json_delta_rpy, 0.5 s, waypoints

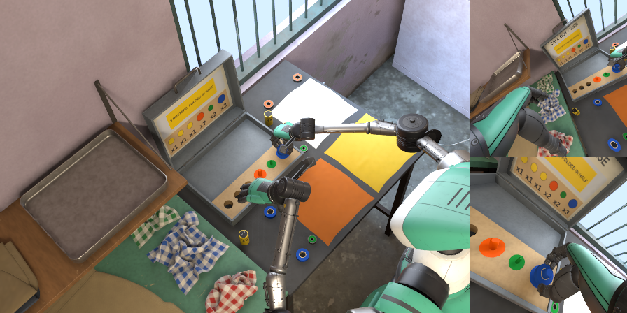R 705 -234 67, 0 0 -100, 99 -15 0, 36, tips 15 19 125, 24 71 125, 6 70 125, -10 42 56, -22 41 51. L 512 124 395, 0 0 -100, -100 0 0, 96, tips 15 12 123, 21 -106 124, 4 -106 125, -13 -107 122, -28 -104 102. Base. Camera 37 689 1751, 39 -39 -83, -80 -59 -10

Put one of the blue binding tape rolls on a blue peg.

{"right": {"position": {"x": 0.0, "y": -0.2, "z": -13.4}, "grip": 0.22, "thumb": {"thumb_x": 1.4, "thumb_y": 14.8, "thumb_z": -3.4}, "index": {"index_x": -0.9, "index_y": -7.5, "index_z": -1.6}, "middle": {"middle_x": 0.4, "middle_y": -6.4, "middle_z": -2.5}, "ring": {"ring_x": -0.5, "ring_y": -0.5, "ring_z": 0.6}, "little": {"little_x": 0.7, "little_y": 0.2, "little_z": 0.7}}, "left": {"position": {"x": 0.1, "y": -0.1, "z": 0.0}}}
